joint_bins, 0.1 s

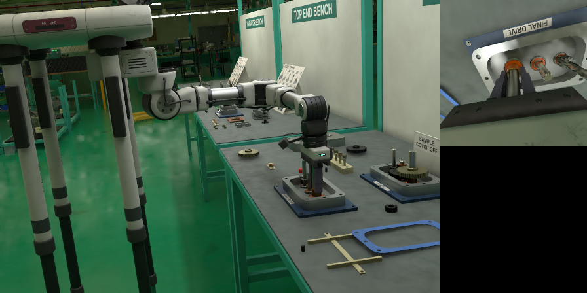R joints -16 88 92 104 92 89 92, 641 -295 872, 0 0 -100, 0 100 0, 26. Torso joints 637. Base. Camera 219 -1480 1309, 13 96 -23, 98 -15 -9

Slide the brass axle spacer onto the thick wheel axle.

128 128 128 128 128 128 128 84 128 128 128 128
